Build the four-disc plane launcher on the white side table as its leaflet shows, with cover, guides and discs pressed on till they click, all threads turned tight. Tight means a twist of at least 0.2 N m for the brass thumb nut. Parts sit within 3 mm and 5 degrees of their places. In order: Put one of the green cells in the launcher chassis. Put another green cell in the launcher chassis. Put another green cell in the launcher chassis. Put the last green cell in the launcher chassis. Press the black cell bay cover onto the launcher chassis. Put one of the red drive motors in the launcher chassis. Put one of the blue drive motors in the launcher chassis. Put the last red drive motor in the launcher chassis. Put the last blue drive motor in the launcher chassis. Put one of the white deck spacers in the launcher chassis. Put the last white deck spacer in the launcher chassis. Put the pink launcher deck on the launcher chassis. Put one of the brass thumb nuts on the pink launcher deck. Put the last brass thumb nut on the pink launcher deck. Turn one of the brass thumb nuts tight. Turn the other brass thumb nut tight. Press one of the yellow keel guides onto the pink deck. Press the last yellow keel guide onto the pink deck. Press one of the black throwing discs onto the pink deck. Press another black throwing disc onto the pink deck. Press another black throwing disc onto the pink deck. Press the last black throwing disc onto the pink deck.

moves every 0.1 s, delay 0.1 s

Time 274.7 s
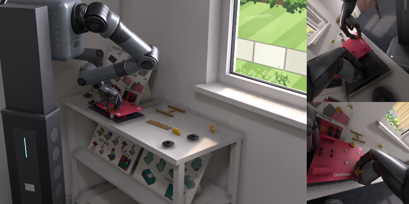C519 R450687771499600500599501510019t515530623i525562624m506568626r486543557e498610723 L437691812500600499437500577009t516467623i524443625m506442625r486457556e353612792

Rt500498500i500501500m500501500
R499501498t500494500i500504500m500505500r500499501
Rt501491500i501509500m500507499r500499505
Rt502493500i501510499m500504499r500497507 L499504501
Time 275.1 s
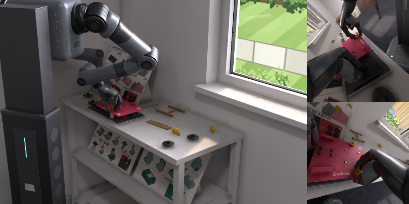C519 R449687770499600500600501510026t515526623i525567625m506571626r487542557e498611723 L437691812500600500437500577009t516467623i524443625m506442625r486457556e353612792

Ri501509499m500501499r500498507
Ri500503500m500499500r500499505
Ri500499501r500500503
R500499501
